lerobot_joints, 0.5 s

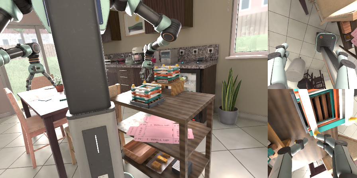R joints -20 55 100 66 -78 -99, 322 -426 154, -6 22 -97, -25 94 22, 22, tips 0 -21 146, 12 18 144, -12 19 146. L joints -29 35 138 31 -102 116, 258 301 220, 0 0 -100, 0 -100 0, 126, tips 0 75 145, 12 -74 147, -12 -74 147. Torso joints 929. Base. Camera -769 -44 385, 94 -24 -26, -27 -96 -9
{"right_j1.pos": -20.2, "right_j2.pos": 55.1, "right_j3.pos": 100.4, "right_j4.pos": 65.7, "right_j5.pos": -77.7, "right_j6.pos": -99.4, "right_grip.pos": 18, "right_thumb_x.pos": 0.0, "right_thumb_y.pos": -20.6, "right_thumb_z.pos": 145.8, "right_index_x.pos": 11.5, "right_index_y.pos": 18.5, "right_index_z.pos": 144.3, "right_middle_x.pos": -11.5, "right_middle_y.pos": 19.2, "right_middle_z.pos": 146.4, "left_j1.pos": -28.8, "left_j2.pos": 35.2, "left_j3.pos": 137.8, "left_j4.pos": 31.1, "left_j5.pos": -102.1, "left_j6.pos": 116.0, "left_grip.pos": 100, "left_thumb_x.pos": 0.0, "left_thumb_y.pos": 75.1, "left_thumb_z.pos": 145.4, "left_index_x.pos": 11.5, "left_index_y.pos": -74.1, "left_index_z.pos": 146.5, "left_middle_x.pos": -11.5, "left_middle_y.pos": -74.1, "left_middle_z.pos": 146.5, "t1.pos": 929.2, "forward.pos": 0.0, "left.pos": 0.0, "turn_left.pos": 0.0}

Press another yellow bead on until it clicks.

{"right_j1.pos": -18.4, "right_j2.pos": 50.5, "right_j3.pos": 97.0, "right_j4.pos": 61.5, "right_j5.pos": -78.5, "right_j6.pos": -102.1, "right_grip.pos": 19, "right_thumb_x.pos": 0.0, "right_thumb_y.pos": -20.7, "right_thumb_z.pos": 145.8, "right_index_x.pos": 11.5, "right_index_y.pos": 20.9, "right_index_z.pos": 149.0, "right_middle_x.pos": -11.5, "right_middle_y.pos": 19.5, "right_middle_z.pos": 147.1, "left_j1.pos": -27.8, "left_j2.pos": 33.2, "left_j3.pos": 137.9, "left_j4.pos": 29.8, "left_j5.pos": -104.0, "left_j6.pos": 114.8, "left_grip.pos": 100, "left_thumb_x.pos": 0.0, "left_thumb_y.pos": 75.2, "left_thumb_z.pos": 145.4, "left_index_x.pos": 11.5, "left_index_y.pos": -74.1, "left_index_z.pos": 146.5, "left_middle_x.pos": -11.5, "left_middle_y.pos": -74.1, "left_middle_z.pos": 146.5, "t1.pos": 927.6, "forward.pos": 0.1, "left.pos": 0.1, "turn_left.pos": 0.0}
